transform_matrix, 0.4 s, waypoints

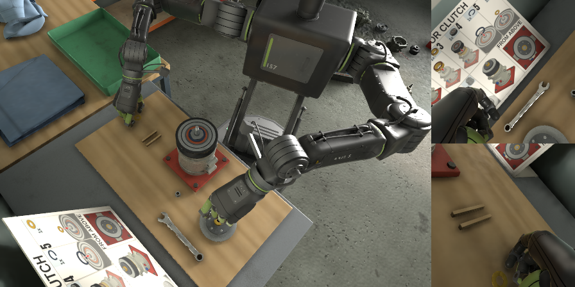R 378 -419 8, 0 2 -100, 100 6 1, 20, tips 17 23 106, 17 71 108, 6 44 75, -10 40 66, -21 39 59. L 604 -27 160, 0 0 -100, -77 64 0, 35, tips 15 -13 110, 15 -81 111, 6 -44 74, -10 -40 66, -21 -39 59. Camera 811 -13 799, -49 -13 -86, -37 93 7
right matrix: -0.058 0.998 0.005 0.378 0.998 0.058 0.019 -0.419 0.019 0.006 -1.000 0.008; gripper: 0.020; thumb: 0.017 0.023 0.106; index: 0.017 0.071 0.108; middle: 0.006 0.044 0.075; ring: -0.010 0.040 0.066; little: -0.021 0.039 0.059
left matrix: -0.638 -0.770 0.001 0.604 -0.770 0.638 0.003 -0.027 -0.003 0.002 -1.000 0.160; gripper: 0.035; thumb: 0.015 -0.013 0.110; index: 0.015 -0.081 0.111; middle: 0.006 -0.044 0.074; ring: -0.010 -0.040 0.066; little: -0.021 -0.039 0.059

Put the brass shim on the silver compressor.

right matrix: -0.058 0.998 0.004 0.378 0.998 0.058 0.019 -0.417 0.019 0.005 -1.000 0.006; gripper: 0.013; thumb: 0.018 0.028 0.106; index: 0.017 0.066 0.108; ring: -0.010 0.040 0.067
left matrix: -0.638 -0.770 0.000 0.604 -0.770 0.638 0.003 -0.027 -0.003 0.002 -1.000 0.160
